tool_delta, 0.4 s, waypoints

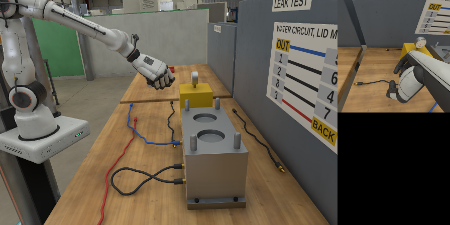R -56 303 1060, 12 89 45, 92 7 -39, 14, tips 24 41 154, 24 92 157, 9 62 105, -14 57 94, -30 56 85. Base. Camera 464, -2 38 92, 100 6 0

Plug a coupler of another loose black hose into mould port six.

R603483594520499450500t500500501i500500500m500500500r500500500l500500500 B500500500
